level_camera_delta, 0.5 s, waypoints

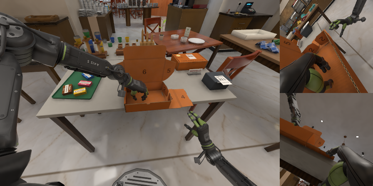R 293 557 323, -44 12 89, -6 -99 11, 96, tips 15 -12 123, 23 104 125, 6 107 125, -10 40 66, -21 39 60. L -4 447 402, -2 99 12, -99 0 -15, 26, tips 15 -26 124, 24 -67 126, 6 -67 125, -10 -40 66, -21 -39 59. Base. Head 6 45. Camera 1282, 0 71 71, 100 0 0

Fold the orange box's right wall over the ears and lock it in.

R497501519500500500500t500500500i500502500m500500500r500500499l500500500 L496515503500500500499t500499500i500500500m500500500r500500500l500499500 B500500500 E500500
